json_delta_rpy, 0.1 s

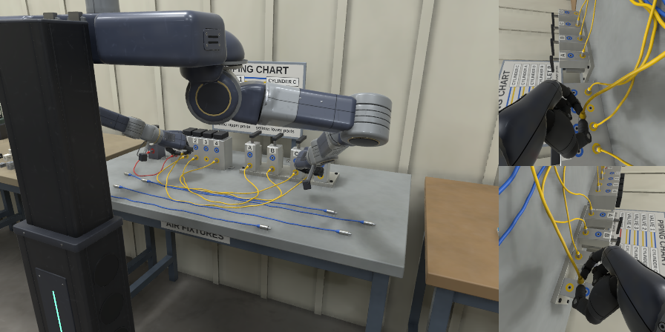R 611 -288 936, 75 -21 -63, 29 96 2, 2, tips 18 34 106, 20 57 108, 6 46 62, -10 43 56, -22 41 51. L 612 238 935, 72 13 -68, -30 94 -14, 2, tips 17 -34 106, 18 -57 108, 7 -45 63, -10 -43 56, -22 -41 51. Base. Camera -538 -563 1366, 86 39 -33, 41 -91 0

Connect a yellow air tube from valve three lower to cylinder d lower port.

{"right": {"position": {"x": 10.2, "y": 0.0, "z": -8.8}, "rotation": {"roll": -0.3, "pitch": 0.2, "yaw": 3.4}, "grip": 0.00}, "left": {"position": {"x": 9.7, "y": -9.5, "z": -8.7}, "rotation": {"roll": -0.6, "pitch": -0.8, "yaw": -3.7}, "grip": 0.01, "thumb": {"thumb_x": -0.1, "thumb_y": -1.0, "thumb_z": -1.0}}}
